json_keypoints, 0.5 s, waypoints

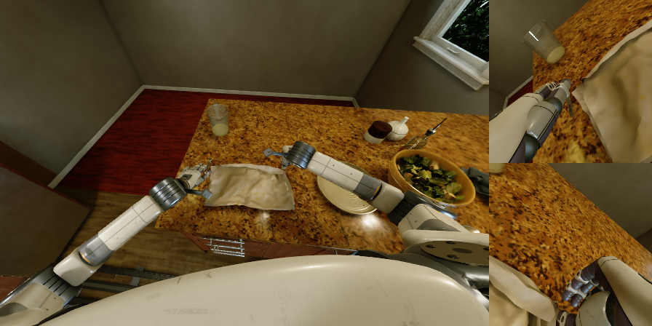R 524 -254 1010, 1 0 -100, 95 -30 1, 12, tips 15 33 124, 21 60 125, 4 60 125, -12 61 122, -27 63 110. L 468 123 998, 7 -2 -100, -97 24 -7, 30, tips 55 -104 74, 27 -143 97, 4 -154 102, -17 -140 103, -40 -123 85. Base. Head -9 53. Camera 123 -12 1598, 59 -9 -80, -16 -99 0
{"right": {"points": [523.0, -254.1, 1129.7, 508.6, -249.3, 1009.5, 539.2, -259.0, 1009.8], "thumb": [15.1, 33.3, 124.4], "index": [20.7, 60.5, 124.9], "middle": [3.9, 60.3, 124.9], "ring": [-12.3, 60.8, 121.6], "little": [-27.1, 63.3, 109.6]}, "left": {"points": [460.3, 124.9, 1117.9, 444.1, 128.6, 996.5, 492.2, 116.7, 999.9], "thumb": [55.3, -103.8, 74.3], "index": [26.9, -143.4, 96.7], "middle": [4.5, -153.5, 102.0], "ring": [-16.9, -140.2, 103.2], "little": [-39.7, -123.2, 84.9]}, "base": [0.0, 0.0, 0.000], "head": [-0.159, 0.926]}

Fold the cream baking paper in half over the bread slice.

{"right": {"points": [515.7, -246.9, 1116.7, 503.3, -242.2, 996.4, 533.9, -252.4, 997.1], "thumb": [15.1, 33.4, 124.2], "index": [20.7, 60.6, 124.9], "middle": [3.9, 60.5, 125.0], "ring": [-12.4, 60.8, 121.6], "little": [-27.5, 64.0, 109.5]}, "left": {"points": [460.3, 125.0, 1117.8, 444.1, 128.6, 996.4, 492.2, 116.7, 999.8], "thumb": [55.3, -103.7, 74.3], "index": [27.1, -142.7, 97.4], "middle": [4.5, -152.7, 102.8], "ring": [-18.1, -145.0, 97.3], "little": [-39.8, -123.4, 84.7]}, "head": [-0.161, 0.926]}
